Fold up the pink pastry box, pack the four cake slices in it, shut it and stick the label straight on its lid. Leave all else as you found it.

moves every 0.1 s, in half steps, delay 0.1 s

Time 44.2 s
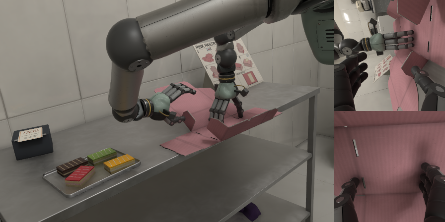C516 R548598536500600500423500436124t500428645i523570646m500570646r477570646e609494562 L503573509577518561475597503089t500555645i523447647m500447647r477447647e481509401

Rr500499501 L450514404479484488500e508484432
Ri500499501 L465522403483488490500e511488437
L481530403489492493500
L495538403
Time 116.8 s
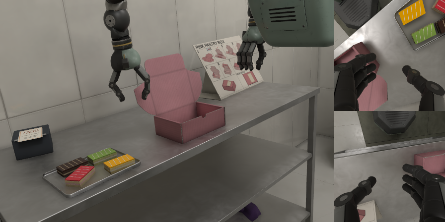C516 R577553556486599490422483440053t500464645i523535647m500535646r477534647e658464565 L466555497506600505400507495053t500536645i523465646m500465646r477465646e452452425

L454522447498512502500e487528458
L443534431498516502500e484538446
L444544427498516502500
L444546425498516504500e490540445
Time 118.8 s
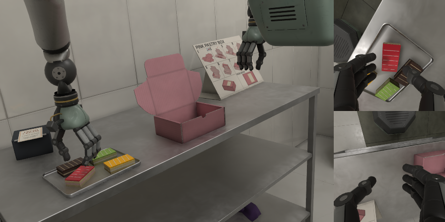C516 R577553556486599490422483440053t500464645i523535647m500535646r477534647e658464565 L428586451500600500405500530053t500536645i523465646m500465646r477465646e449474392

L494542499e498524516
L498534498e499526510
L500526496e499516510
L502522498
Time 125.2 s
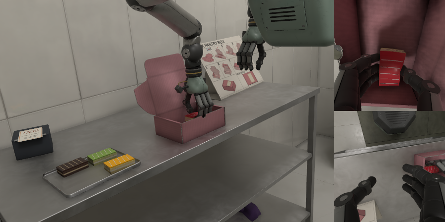C516 R577553556486599490422483440053t500464645i523535647m500535646r477534647e658464565 L519592535500600499437500577036t500527645i523475647m500474647r477473646e484482481

L500526498
L500522496t500499500
L500512498t500501499i500498500m500498500r500499500
Lt500505499i500494500m500495500r500495500
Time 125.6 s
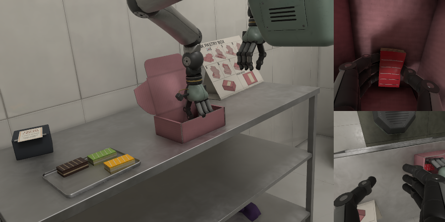C516 R577553556486599490422483440053t500464645i523535647m500535646r477534647e658464565 L519596535500600500437500577036t500528645i523475647m500474647r477473646e485486481

Lt500507500i500492500m500492500r500493500
Lt500507500i500493500r500493500
Lr500494500
hold
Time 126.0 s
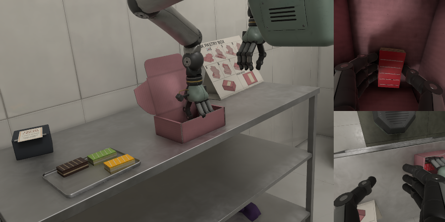C516 R577553556486599490422483440053t500464645i523535647m500535646r477534647e658464565 L519596535500600500437500577050t500534645i523467647m500467647r477467646e485486481

Lr500498500
Lr500500501
Lr500501500
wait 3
L496492502517500514500t500499500i500501500m500501500r500501500e494486497
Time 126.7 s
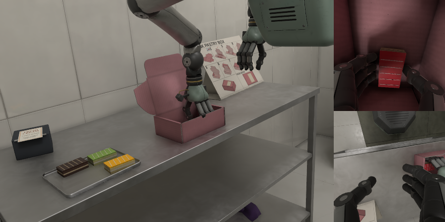C516 R577553556486599490422483440053t500464645i523535647m500535646r477534647e658464565 L519596535500600500437500577052t500536645i523466647m500466647r477466646e485486481

L491486505533500528500t500498500i500502500m500502500e494478499
L491484505539500533500t500495500i500505500m500505500r500505500
L493486505539500531500t500494500i500505500m500506500r500506500
L493488507539502531500i500505500r500509500
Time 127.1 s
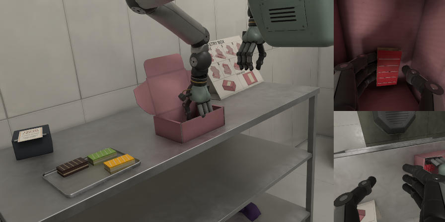C516 R577553556486599490422483440053t500464645i523535647m500535646r477534647e658464565 L517594537481596522439471574047t500533645i523469647m500469647r477468646e485482481

L493492507535502530500t500495500i500505500m500505500r500505500
L491494511528500523500t500495500i500505500m500505500r500505500
L488496515519500514500t500495500i500505500m500505500r500503500
L489498509509500507500t500497500i500502500m500501500r500501500
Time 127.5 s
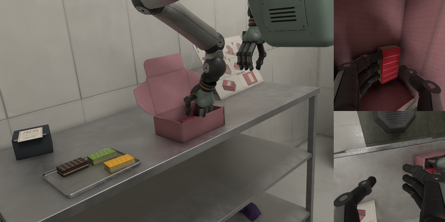C516 R577553556486599490422483440053t500464645i523535647m500535646r477534647e658464565 L515592540464583543448444564036t500528645i523474647m500474647r477475646e489484484

L496500502504500502500t500494498i500503499m500503499r500504499
Lt500499500i500501500m500501500r500500501
Lt500496499i500503500m500503500r500502500
Lt500501500i500500501m500500501r500500501
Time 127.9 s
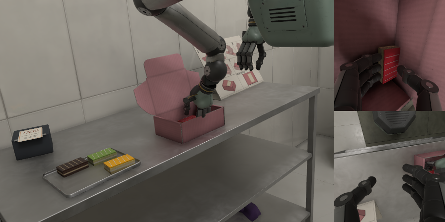C516 R577553556486599490422483440053t500464645i523535647m500535646r477534647e658464565 L514592541463581546449441563030t500524644i523477646m500477646r477477647e489484484

Lt500501501
Li500499500
L500494496t500503501i500498500m500498500r500499500
L505476489493500493500t500505500i500495499m500495499r500495499
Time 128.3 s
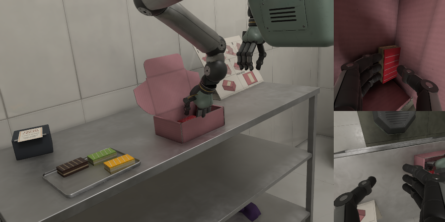C516 R577553556486599490422483440053t500464645i523535647m500535646r477534647e658464565 L514592541463581546449441563030t500525645i523477647m500477647r477477647e489484484

L512456479481500486500t500501500i500499500m500499500r500499500
L517440476470500477500t500504500i500497500m500497500r500496500
L517430476463498470500t500506500i500495500m500495500r500494500
L511426475461498467500t500509500i500491500m500491500r500491500e468446476
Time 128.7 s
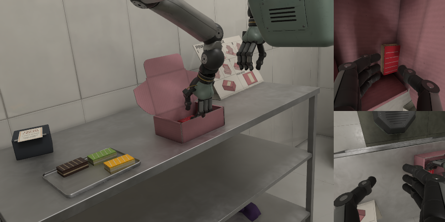C516 R577553556486599490422483440053t500464645i523535647m500535646r477534647e658464565 L517583537474591531442459571037t500528645i523474647m500474647r477474647e483475480

L501430470463500470500
L479448457474500479500
L454472443489500491500t500503500
L435488430494502495500
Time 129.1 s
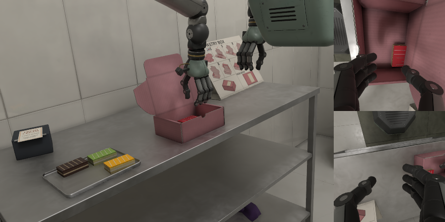C516 R577553556486599490422483440053t500464645i523535647m500535646r477534647e658464565 L515570530491599511437486577052t500535645i523466647m500466647r477466647e473467472

L426496425496502496500
L424502427496502498500
L421506429496502498500
L419510433496502498500e454496422
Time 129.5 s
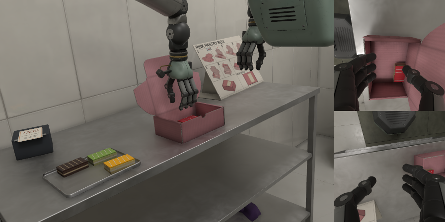C516 R577553556486599490422483440053t500464645i523535647m500535646r477534647e658464565 L499570514494599508439490578053t500536645i523465647m500465647r477465647e460466454

L417512436496502498500
L414510438496500498500
L414512442496500498500
L411514446496502498500
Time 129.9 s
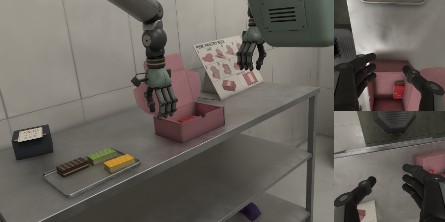C516 R577553556486599490422483440053t500464645i523535647m500535646r477534647e658464565 L480573501496600506439493579053t500536645i523465647m500465647r477465647e452467437

L411514450496502498500e481502435
L409514452496502498500e488500446
L406514455496502498500e491502455
L408514459496502498500
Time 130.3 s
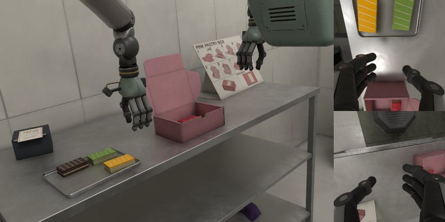C516 R577553556486599490422483440053t500464645i523535647m500535646r477534647e658464565 L460576490498600503440497580053t500536645i523465647m500465647r477465647e449467423

L410514462
L416514462498500498500
L425510467498500498500
L454504481498502500500
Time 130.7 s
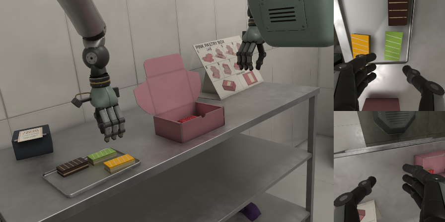C516 R576553556486599490422483440053t500464645i523535647m500535646r477534647e658464565 L440579482500600501441499581053t500536645i523465647m500465647r477465647e448469417

L487500492
hold
hold
hold
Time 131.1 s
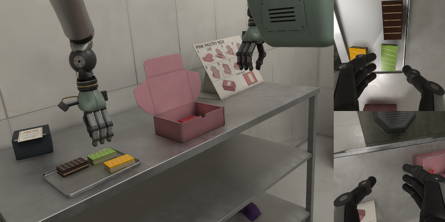C516 R577553556486599490422483440053t500464645i523535647m500535646r477534647e658464565 L437580480500600500442500581053t500536645i523465647m500465647r477465647e448469417

hold
L502522500
L502544502e500536516
L502550500
